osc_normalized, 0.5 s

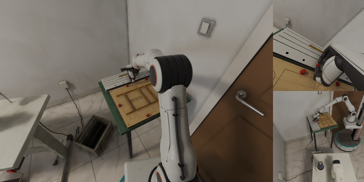R 776 82 831, 0 1 -100, 98 18 0, 5, tips 24 48 154, 25 86 156, 9 62 103, -14 58 92, -30 56 83. Base. Head -8 45. Camera 23 145 1459, 70 -10 -71, -14 -99 0

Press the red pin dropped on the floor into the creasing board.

[0.002, -0.003, -0.006, 0.000, 0.000, 0.000, 0.94, 0.000, 0.003, 0.012, 0.002, -0.001, 0.011, 0.000, 0.000, 0.035, 0.000, -0.005, 0.035, -0.001, -0.006, 0.028, 0.000, 0.000, 0.000, 0.000, 0.000]
